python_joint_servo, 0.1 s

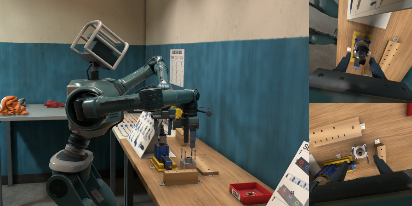R joints 103 28 -99 93 -79 87 -134, 477 -97 151, 0 0 -100, 31 -95 0, 76. L joints 125 20 -115 115 116 -68 10, 352 43 158, 0 1 -100, 96 29 0, 56. Torso joints 357. Base. Camera 433 -1677 548, -7 99 -14, 100 7 2
right.servo_j([1.797, 0.491, -1.724, 1.626, -1.375, 1.513, -2.343])
right.gripper.move(0.076)
left.servo_j([2.173, 0.349, -2.005, 2.015, 2.029, -1.184, 0.168])
left.gripper.move(0.056)
torso.move(0.357)
base.move(0.000, 0.000, 0.000)

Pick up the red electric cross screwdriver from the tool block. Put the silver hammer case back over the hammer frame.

right.servo_j([1.797, 0.490, -1.724, 1.624, -1.374, 1.514, -2.344])
left.servo_j([2.242, 0.372, -1.955, 1.977, 2.125, -1.267, 0.114])
